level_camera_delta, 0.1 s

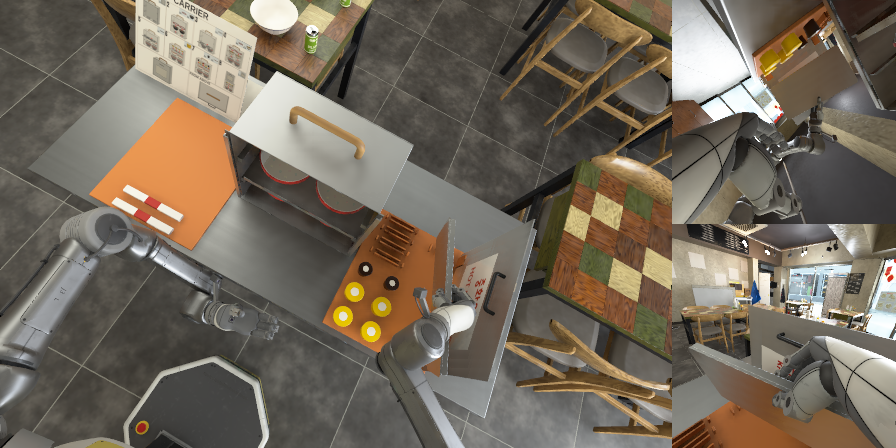R 412 790 120, 17 83 53, 98 -18 -4, 0, tips 17 39 133, 29 54 133, 7 53 132, -11 57 130. L -44 877 62, 35 -93 -10, -89 -37 28, 69, tips 12 -8 134, 25 -93 135, 7 -94 135, -12 -94 131. Base. Camera 1077, 16 93 33, 99 -17 0

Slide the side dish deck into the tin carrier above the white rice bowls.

R457474473499473497500t504540478i493486493m499494497r500495498 L500500500500500500501t500500500i500500500m500500500r500500500 B500500500
